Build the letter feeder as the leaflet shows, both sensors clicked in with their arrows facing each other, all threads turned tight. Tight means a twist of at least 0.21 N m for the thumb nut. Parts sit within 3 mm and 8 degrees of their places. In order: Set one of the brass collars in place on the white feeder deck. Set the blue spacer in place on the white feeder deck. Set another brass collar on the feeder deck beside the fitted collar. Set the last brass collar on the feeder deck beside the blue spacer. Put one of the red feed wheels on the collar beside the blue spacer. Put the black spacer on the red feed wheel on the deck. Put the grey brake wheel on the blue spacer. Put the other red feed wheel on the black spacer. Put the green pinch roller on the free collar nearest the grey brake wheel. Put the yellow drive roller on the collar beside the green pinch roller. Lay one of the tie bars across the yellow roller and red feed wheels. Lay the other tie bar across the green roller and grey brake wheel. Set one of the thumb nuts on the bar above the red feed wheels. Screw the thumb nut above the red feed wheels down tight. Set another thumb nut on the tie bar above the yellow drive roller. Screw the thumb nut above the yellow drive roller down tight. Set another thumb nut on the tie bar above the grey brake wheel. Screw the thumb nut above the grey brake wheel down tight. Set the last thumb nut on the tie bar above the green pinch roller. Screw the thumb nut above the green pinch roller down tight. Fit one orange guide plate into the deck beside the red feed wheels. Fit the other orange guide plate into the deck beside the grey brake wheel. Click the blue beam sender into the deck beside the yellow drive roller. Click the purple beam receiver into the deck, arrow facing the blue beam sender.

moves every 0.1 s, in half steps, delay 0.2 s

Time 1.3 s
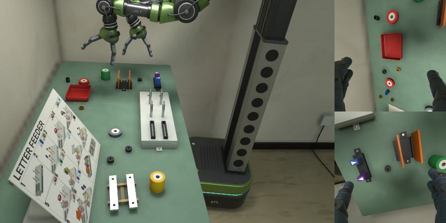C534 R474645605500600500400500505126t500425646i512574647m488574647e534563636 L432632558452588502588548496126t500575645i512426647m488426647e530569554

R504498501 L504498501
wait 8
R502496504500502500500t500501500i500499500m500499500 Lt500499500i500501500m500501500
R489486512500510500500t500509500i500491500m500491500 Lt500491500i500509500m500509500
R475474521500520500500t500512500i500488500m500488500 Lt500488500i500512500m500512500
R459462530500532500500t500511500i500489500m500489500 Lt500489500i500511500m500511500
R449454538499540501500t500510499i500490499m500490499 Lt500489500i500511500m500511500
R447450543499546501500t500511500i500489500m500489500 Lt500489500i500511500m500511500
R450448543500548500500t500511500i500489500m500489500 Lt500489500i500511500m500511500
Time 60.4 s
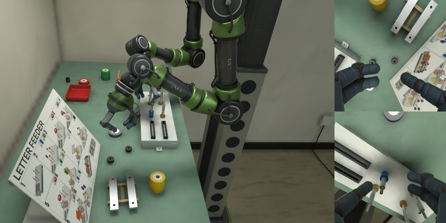C534 R493659509500600500429500570088t500447646i512552647m488552647e545629572 L475647438500600500421500438032t500525630i512476631m488476631e567627456

Rm500505499
hold
R497500500t500504499i500495500m500496500
R472506498500506500500t500512500i500488500m500488500
R443512497500514500500i500488500m500488500
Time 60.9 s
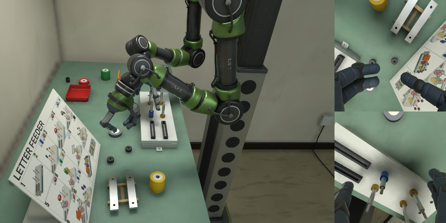C534 R493659509500600500429500570126t500426646i512573647m488573647e545629572 L475647438500600500421500438032t500525630i512476631m488476631e567627456

R411520494500524500500t500511499i500489499m500489499
R388526492500530500500t500510500i500489500m500489500
R374530493499532501500t500511500i500489500m500489500
R371532493500532503500t500512500i500489500m500489500
R368532493500532503500t500502500i500498500m500498500
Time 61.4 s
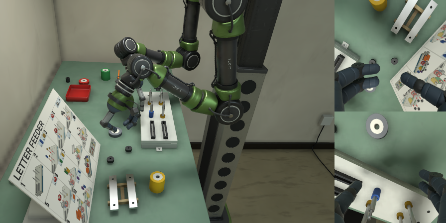C534 R474664508501600500442501581094t500444646i512554647m488554647e535630564 L475647438500600500421500438032t500525630i512476631m488476631e567627456

R369530492500532503500t500507500i500495500m500495500
R370530494500534503500t500499500i500499500m500499500
R371530493500534503500t500506500i500495500m500495500
R371530493500534503500t500502500i500498500m500498500
R369530492500532503500t500504500i500497500m500497500
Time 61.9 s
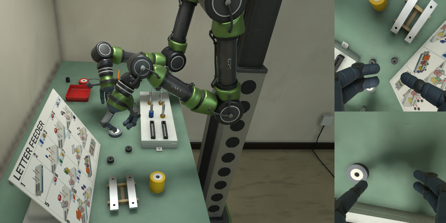C534 R445671506501600500463500593080t500451646i512548647m488548647e517628556 L475648438500600500421500438032t500525630i512476631m488476631e567627456

R371532493500532503500t500500499i500500499m500500499
R371532493499532501500i500501500m500501500
R375530491499532501500t500499500i500501500m500501500
R382528492500530503500
R408522494500524503500
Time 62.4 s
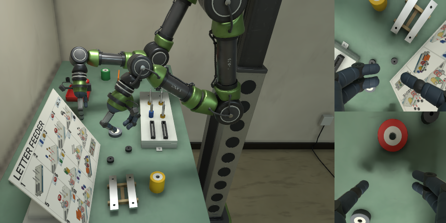C534 R420677504501600500484500599077t500453645i512546646m488546646e500623551 L475648438500600500421500438032t500525630i512476631m488476631e567627456

R435514497500518503500
R466508499
R484502499
R497500500
hold
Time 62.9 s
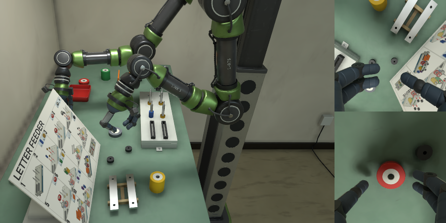C534 R403682503500600500499500600077t500453646i512547646m488547646e485615548 L475648438500600500421500438032t500525630i512476631m488476631e567627456

hold
R501510501t500505500i500495500m500495500
R501520501
R501526501i500495500m500495500
R501526501t500505500i500495500m500495500
R501520501t500505500i500495500m500495500
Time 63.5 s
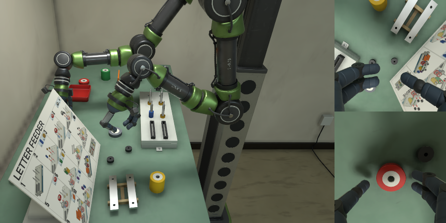C534 R403684504500600500499500600070t500456646i512543646m488543646e484615548 L475648438500600500421500438032t500525630i512476631m488476631e567627456

R501512501t500505500i500495500m500495500
Rt500505500i500495500m500495500
R501502501t500505500i500495500m500495500
Rt500505500i500495500m500495500
R504494501t500505500i500495500m500495500
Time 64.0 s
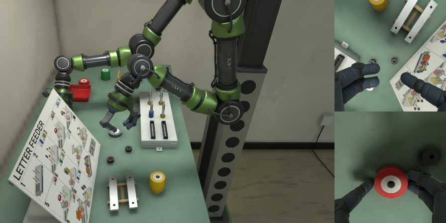C534 R403687504500600500499500600058t500462646i512537647m488537647e484614547 L475647438500600500421500438032t500525630i512476631m488476631e567627456

R521476500500496500500t500500499i500499500m500501500
R544456502500492500500t500507498i500496499m500496499
R577446505500484500500t500513497i500491498m500491498
R607446508500480500500t500518496i500487498m500486498
R625450509500476500500i500487498
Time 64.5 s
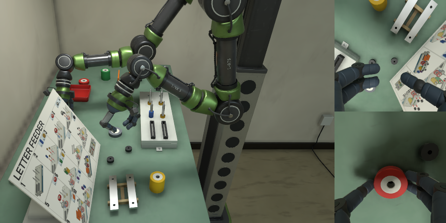C534 R406684504500600500497500600053t500465645i512534647m488535647e487616548 L475648438500600500421500438032t500525630i512476631m488476631e567627456

R632450510500474500500i500486497m500486497
R632452510501472499500m500486497
R632452510501472499500
R633454508500472497500
R635456510500474497500
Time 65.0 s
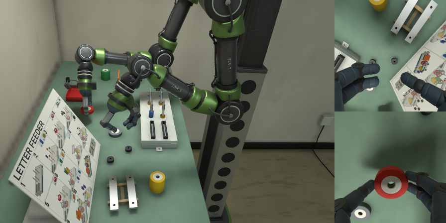C534 R433672505499600500478500597050t500467645i512533646m488534646e512627555 L475647438500600500421500438032t500525630i512476631m488476631e567627456

R635458510500474497500
R635460510501472499500
R636460508501472499500
R636462508501472499500
R636464508500472497500
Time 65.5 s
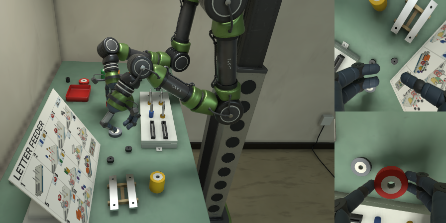C534 R462663507499600500458500591050t500467645i512533646m488534646e531630562 L475647438500600500421500438032t500525630i512476631m488476631e567627456

R638466509500472497500
R638466509500472497500
R638468509500472497500
R635468510500472497500
R626472510500474500500
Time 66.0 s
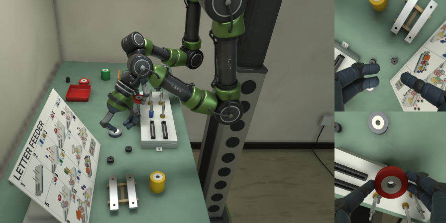C534 R488656508499600500442499582050t500467645i512533646m488534646e544629571 L475648438500600500421500438032t500525630i512476631m488476631e567627456

R597492507500480500500
R564512504500486497500
R534518501
hold
hold
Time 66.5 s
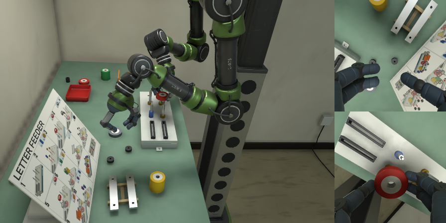C534 R512652510499600500429499571050t500467645i512533646m488534646e551626585 L475647438500600500421500438032t500525630i512476631m488476631e567627456

hold
hold
R500506500501500501500
R499516499504500501500
R500526497
R501536499
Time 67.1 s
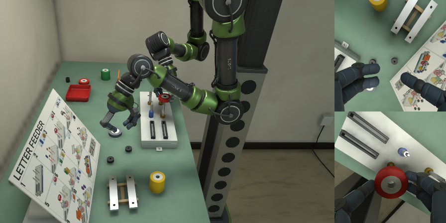C534 R513654510500600501428499570050t500467645i512533646m488534646e551626586 L475647438500600500421500438032t500525630i512476631m488476631e567627456

R500544500
R501552501
R500564500
R501574501
R501568501
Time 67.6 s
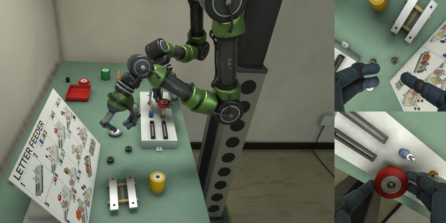C534 R513662510500600502428498570050t500467645i512533646m488534646e552625587 L475647438500600500421500438032t500525630i512476631m488476631e567627456

R501554501
R501532501
hold
hold
hold
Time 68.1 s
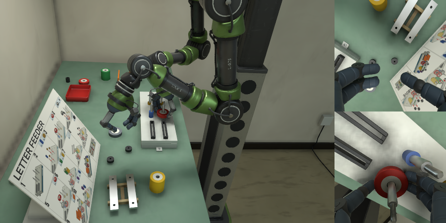C534 R513675510500600502428498570050t500467645i512533646m488534646e553624589 L475647438500600500421500438032t500525630i512476631m488476631e567627456

Rt500508499i500493499m500493499
R500500500t500501500i500499500m500500501
R500498500t500498500i500501500m500501500
R501492499t500497500i500503500m500503500
R503466500500508500500t500497500i500504500m500504500
R500434500499516501500t500493500i500507500m500507500
R496400504499524501500
R488384510499530501500m500503500
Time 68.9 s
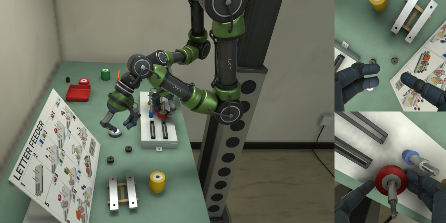C534 R513670510500600502431498573059t500462645i512538646m488539647e553624589 L475647438500600500421500438032t500525630i512476631m488476631e567627456

R460394526500538500500
R431420543500542500500
R405462559500542500500
R391496569500538500500
R384518573500534500500
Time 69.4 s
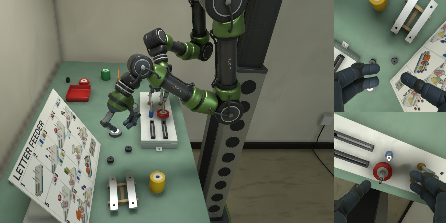C534 R503651516500600501453499588067t500458645i512542646m488542647e557625583 L475647438500600500421500438032t500525630i512476631m488476631e567627456

R383526575500534500500
R382528576501534501500
R382530576501532501500
R382530576501532501500
R383530575501532501500
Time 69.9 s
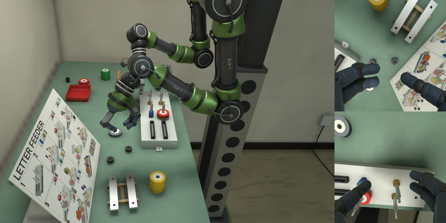C534 R478656532501600500477500597067t500458645i512542646m488542647e553628568 L475647438500600500421500438032t500525630i512476631m488476631e567627456

R383528575500532503500
R383528575500534503500
R382528576501534501500
R382528576501536501500
R380528575501538501500
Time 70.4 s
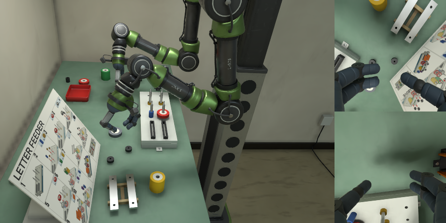C534 R453662548501600499502501600067t500458645i512542646m488542647e535630563 L475647438500600500421500438032t500525630i512476631m488476631e567627456

R383528575501542501500
R383528575501542501500
R383528575501544501500
R383528575502544504500
R382528573502544504500
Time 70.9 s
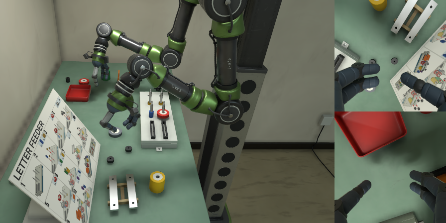C534 R430667562501600499528500596067t500458645i512542646m488542647e519629566 L475647438500600500421500438032t500525630i512476631m488476631e567627456

R382528573500544503500
R382528573501544501500
R383528575501544501500
R384528573501544501500
R387526573503544503500
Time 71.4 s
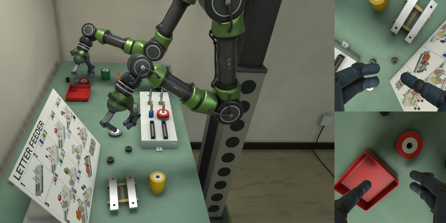C534 R401674580501600499560500580067t500458645i512542646m488542647e495622573 L475647438500600500421500438032t500525630i512476631m488476631e567627456

R394524566503540503500
R413518553502532504500
R438512538500524503500
R467506521
R488502508501506501500
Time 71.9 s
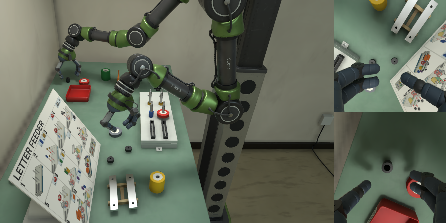C534 R380679593500600499580500561067t500458645i512542646m488542647e476609580 L475647438500600500421500438032t500525630i512476631m488476631e567627456

R499500501
hold
hold
hold
hold
hold
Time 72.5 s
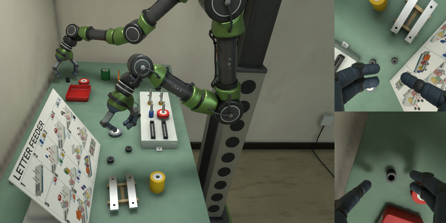C534 R378680594500600500581500558067t500458645i512542646m488542647e474607581 L475647438500600500421500438032t500525630i512476631m488476631e567627456

hold
R503498497
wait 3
R503500500t500505500i500496500m500496500
R501504501i500495500m500495500
R501508501t500505500i500495500m500495500
R501510501t500505500i500495500m500495500
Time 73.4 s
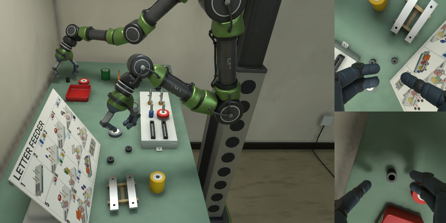C534 R378680594500600500581500558064t500460645i512540646m488540647e474607581 L475647438500600500421500438032t500525630i512476631m488476631e567627456

R503510500t500505500i500495500m500495500
R501508499t500505500i500495500m500495500
R501508499t500505500i500495500m500495500
R503510497t500504500i500495500m500495500
R504510498t500504500i500495500m500495500
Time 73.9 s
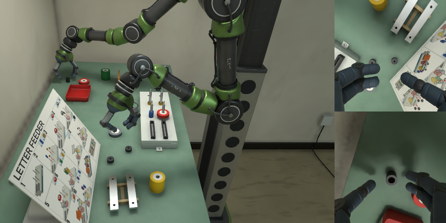C534 R378682594500600500581500558049t500467645i512533646m488533647e474607581 L475647438500600500421500438032t500525630i512476631m488476631e567627456

R503510500t500504500i500495500m500495500
R503508500t500504500i500495500m500494500
R501508499t500504500i500495500m500494500
R501508499t500504500i500495500m500494500
R501508499t500504500i500495500m500494500
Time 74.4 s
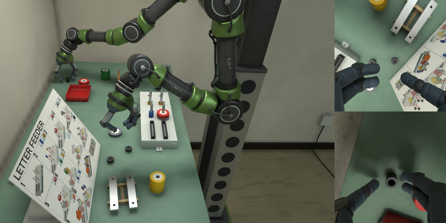C534 R378685594500600500581500558038t500472645i512527646m488527647e473606581 L475647438500600500421500438032t500525630i512476631m488476631e567627456

R503506500t500504500i500495500m500494500
R503504500t500504500i500495500m500494499
Rt500504500i500495500m500494499
R501500499t500504500i500495500m500495500
Rt500504500i500495500m500496500
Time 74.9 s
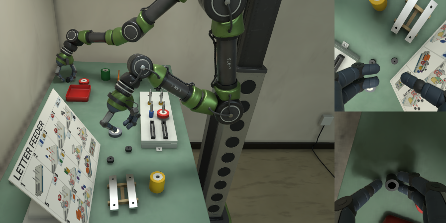C534 R378687594500600500581500558023t500479645i512519646m488517646e472605581 L475647438500600500421500438032t500525630i512476631m488476631e567627456

R503494497t500504500i500495500m500496500
R518478489500494500500t500504500i500495500m500495500
R540462477500486500500t500499500i500501500m500498500
R572458457500476500500t500504498i500496498m500497498
R597462442500466500500t500509496i500493497m500494497
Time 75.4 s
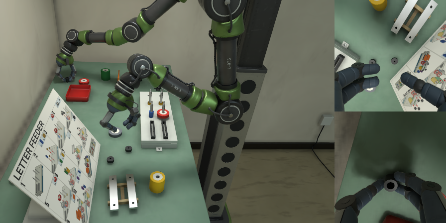C534 R380685593500600500580500560014t500482646i512515647m488512647e476609580 L475647438500600500421500438032t500525630i512476631m488476631e567627456

R612466431500460500500t500514495i500490496m500492496
R617468428500458500500t500512495
R618470427499458499500t500511496i500490496
R618472427500456497500t500510496
R617472428500456497500i500489496
